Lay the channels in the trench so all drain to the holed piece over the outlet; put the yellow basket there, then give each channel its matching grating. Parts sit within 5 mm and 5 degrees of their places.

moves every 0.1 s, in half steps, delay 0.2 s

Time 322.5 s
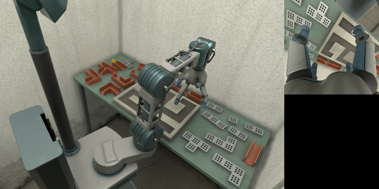C541 R570653429500600500441500581161t500407658i593500658m500593658r407500658e517597381

hold
R500494500
R500482500e500482500
R500466500e500464500
R500452500e500454500
R500444500e499456503
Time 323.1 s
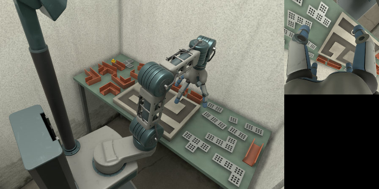C541 R570649429500600500441500581161t500407658i593500658m500593658r407500658e517593381

R500448500e499458503
R498456501e501458502
R500460500e502458499
R500464500e502458499
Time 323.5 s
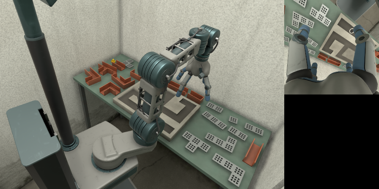C541 R570639429500600500441500581161t500407658i593500658m500593658r407500658e517584381

R500478500e502464499
Re502482499
hold
hold
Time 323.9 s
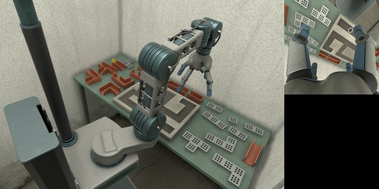C541 R570634429500600500441500581161t500407658i593500658m500593658r407500658e517577381

hold
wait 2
B500500504
B500500510
B500500519
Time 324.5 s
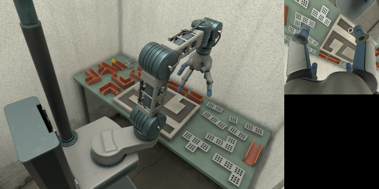C541 R570634429500600500441500581161t500407658i593500658m500593658r407500658e517577381

B499500527
B499500534
B499500540
R498500501 B499500546
